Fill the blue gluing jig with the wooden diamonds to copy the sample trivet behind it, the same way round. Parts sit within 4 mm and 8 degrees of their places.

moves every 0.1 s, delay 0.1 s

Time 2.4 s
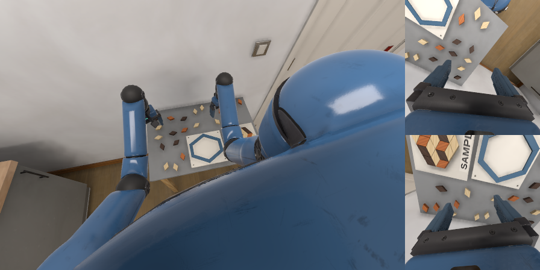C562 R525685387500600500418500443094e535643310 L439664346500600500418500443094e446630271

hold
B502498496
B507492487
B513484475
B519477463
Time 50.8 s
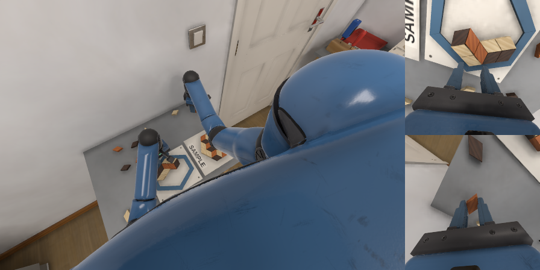C562 R487687388500600501481501402026e521639315 L447689317500600500429500430040e450646239

R492501447499495500500 L456499512500491501500
R492501448499496500500 L456499511500491501500
R491501448499496500500 L455499511501490500500
R490501448499495500500 L455500511501490500500
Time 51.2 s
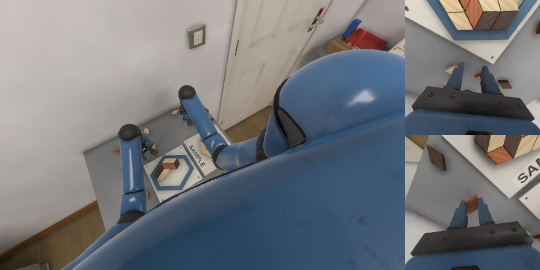C562 R483687365500600500488500401026e525646299 L426689322501600500440500420040e443644246

R491501447500495500500 L456500511500491501500
R491501448500496500500 L456499512500491501500
R491500448499496500500 L456499512500491501500
R492500448499495500500 L456499511500491500500
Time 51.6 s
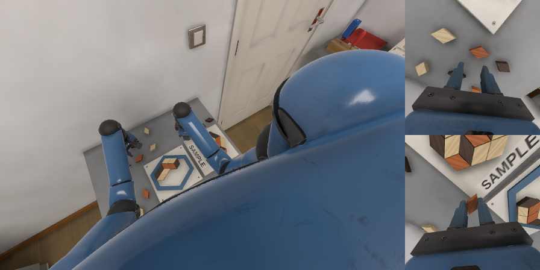C562 R479687339500600501496501400026e531649285 L404689328500600499454500411040e435639254

R492501448499495500500 L456499511500491500500
R491501450499496500500 L457500511501490501500
R492502457499496500500 L463503509501490501500
R495503467499496501500 L472504507500492501500
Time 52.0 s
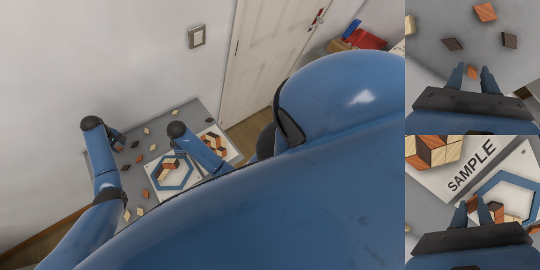C562 R476688321501600501502501400026e539650276 L388690332500600500466500406040e426633261

R497502481499497501500 L485503504500495500500
R499501494
hold
hold
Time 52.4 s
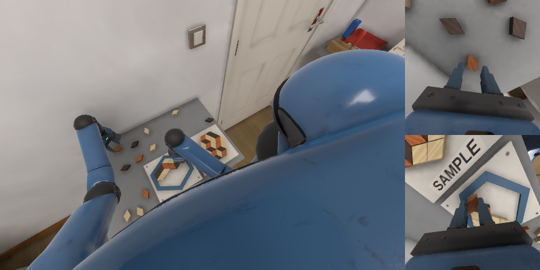C562 R475688316500600500504500400026e541650275 L384691333500600500470500405040e423630263

R500502500 L500503500500498501500
R500505500 L500507500500497501500
R500508500 L500508500
R500509500 L500507499
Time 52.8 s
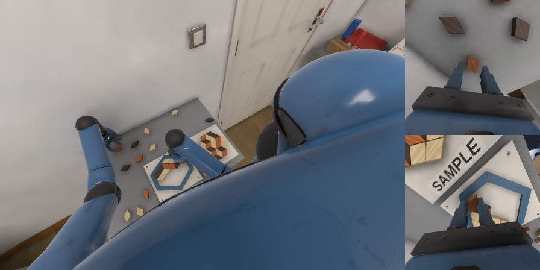C562 R475690316500600500504500400026e541650275 L384693333500600500472500404040e424630263

R500506499 L500506500
R499503498 L500506500
R499502498 L500506500
R499503499 L500505500
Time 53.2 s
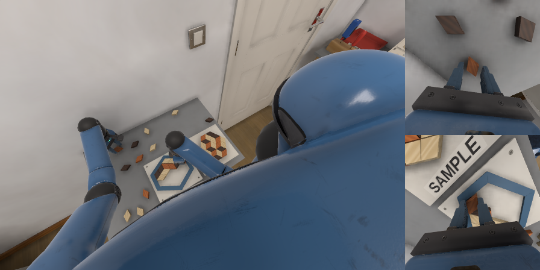C562 R475692316500600500504500400026e542650275 L384696333500600500472500404040e423630263

R500502500 L500503500
R500501501 L500503499
R500500501
L500500500
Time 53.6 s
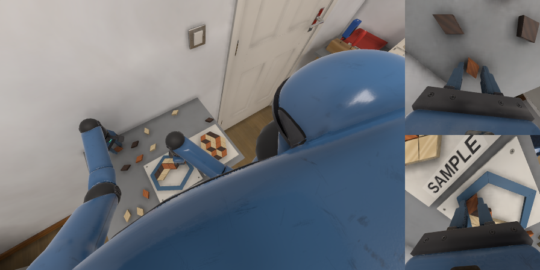C562 R475693316500600500504500400026e542650275 L384697333500600500472500404040e423630263

hold
hold
R500499500500500500514 L500500500500500500483
hold
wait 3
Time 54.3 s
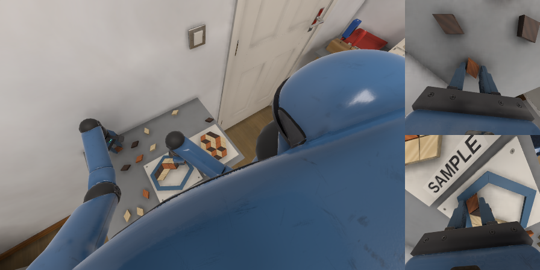C562 R475693316500600500504500400040e541650275 L384697333500600500472500404027e423630263

hold
R500499500 L501497499
R500493500500498500500 L501485499500503500496
R498487501500496500500 L504475497500506500500
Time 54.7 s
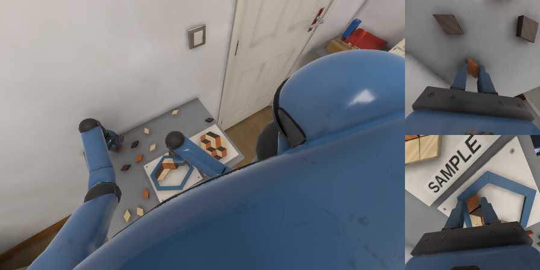C562 R475691316500600500506500400040e541650275 L385693332499600500469500405026e424631263

R490490504500494500500 L516477489500508500500
R483495508500493500500 L528485481500510499500
R478498510500492500500 L536493475499511499500
R476499511500492500500 L540499472499511500500
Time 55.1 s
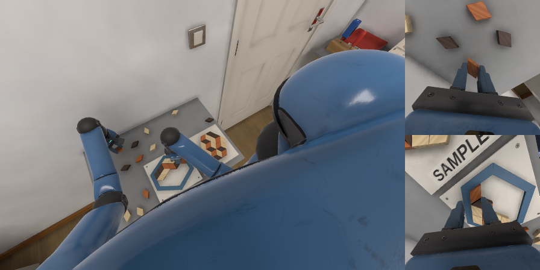C562 R468689319500600500516500401040e534649279 L395687325500600500457500410026e431638254

R475500512501493500500 L541501472500511500500
R475499512501493500500 L541501471500511499500
R475499512500493500500 L541501471499511499500
R474500512500493500500 L542501471499511500500
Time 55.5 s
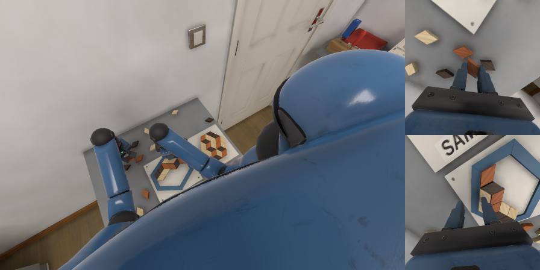C562 R455689325501600500528500404040e524648285 L415687312500600501441500419026e441645240

R474500512500492500500 L542501472499511500500
R475499512500492500500 L541501472500511499500
R475499512500493501500 L541500471500511499500
R475499512500493501500 L541500471499511500500
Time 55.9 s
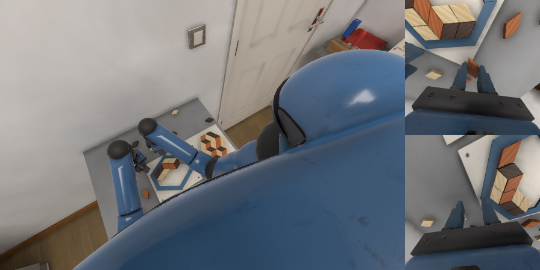C562 R444689330500600500539500408040e513645291 L433687299499600500429500430026e448649225

R475499512500492500500 L541500471499511500500
R476500511501492500500 L540501473500511499500
R479503510501493501500 L534502477500511499500
R484505508500494501500 L526503482500510499500
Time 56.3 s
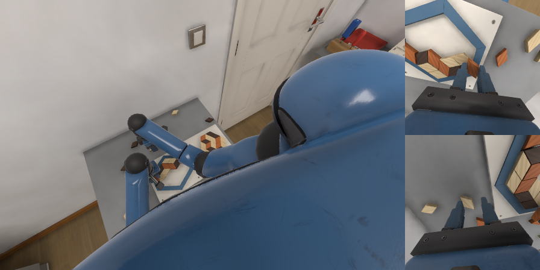C562 R434690335500600500549500413040e504640296 L449688288499600500418500443026e451650212

R492503504500496500500 L514502490500506499500
L505501497
L501501500499501500500
L500500500
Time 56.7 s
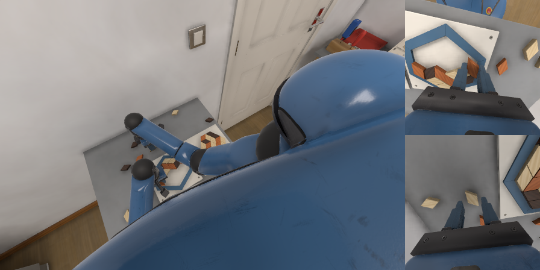C562 R433690336500600500552500414040e502639297 L452688287500600500416500446026e451650209

L500499500500500500500
R500500500 L500500500
R500503500 L500503500
R500507500 L500506500
R500509500 L500508500
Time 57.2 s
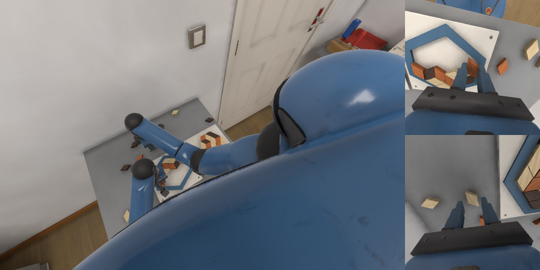C562 R433692336500600500552500414040e502639297 L452689287500600500416500446026e451649209

R500508500 L500508500
R500506500 L500506501
R500506500 L501503502
R500505500 L501502502
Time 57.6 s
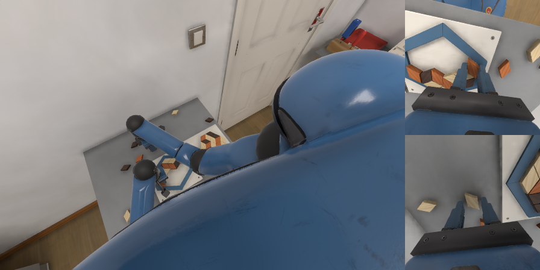C562 R433695336500600500552500414040e502639297 L452692287500600500416500446026e451649209

R500504500 L500502501
R501504500
R500503500 L500501499
hold
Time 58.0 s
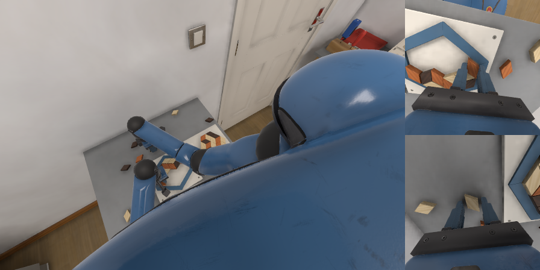C562 R433697336501600500551500414040e502640297 L452693287500600500416500446026e451649209

hold
hold
R500500500500500500483 L500500500500500500514
hold
hold
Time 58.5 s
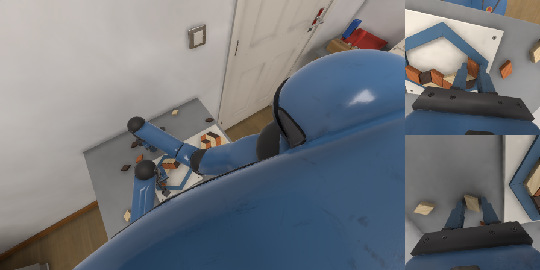C562 R433697336500600500552500414038e502639297 L452693287500600500416500446033e451649209

hold
hold
hold
R501492499500502500496 L499496499500499500500
R502478499500505500500 L498489499500498500500
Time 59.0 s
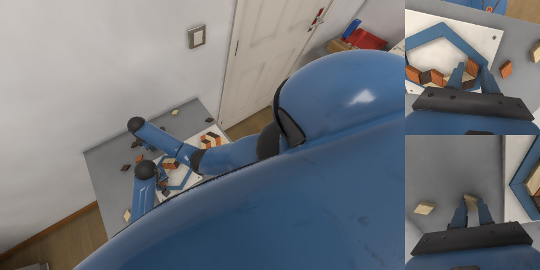C562 R433696336500600500550500414026e503640296 L451693287500600500416500446040e451649209

R510474493500507500500 L492487492500498500500
R523481484500510500500 L482492481500497500500
R534490477500511500500 L473497471500496500500
R540496473499511500500 L467499465500496500500
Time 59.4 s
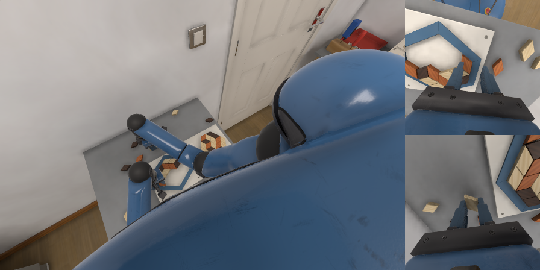C562 R440688331500600501540501408026e511644291 L446689281500600500418500443040e452649202

R543500471499511499500 L465500464500496501500
R543501471500512499500 L464500464500496501500
R543501472500512500500 L464500464500497501500
R543501472499511500500 L464500464499497501500
